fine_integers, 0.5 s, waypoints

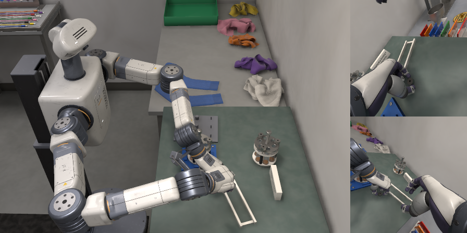R 559 -375 183, 0 31 -95, 82 54 18, 38, tips 14 20 125, 24 73 125, 6 73 125, -10 40 66, -22 39 60. L 547 -243 16, 0 0 -100, -87 50 0, 13, tips 15 -28 124, 15 -67 125, 6 -43 74, -10 -40 66, -21 -39 60. Camera 495 -1081 1069, -6 76 -65, 100 4 -4
55927,-37452,18254,-13722,-26319,-4169,3824,1444,2000,12476,2384,7316,12535,642,7333,12507,-1000,4028,6577,-2157,3891,5962,54713,-24349,1641,15698,-27195,-44,1265,1533,-2754,12443,1533,-6695,12542,625,-4344,7397,-974,-4020,6619,-2130,-3909,5957

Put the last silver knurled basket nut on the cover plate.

55834,-37381,18198,-13689,-26330,-4153,3822,1398,1952,12429,2389,7340,12535,644,7397,12518,-1003,4034,6565,-2088,3946,5899,54745,-24294,1628,15704,-27199,-13,0,1540,-3261,12358,1534,-6027,12470,574,-4336,7384,-977,-4022,6635,-2125,-3901,5942
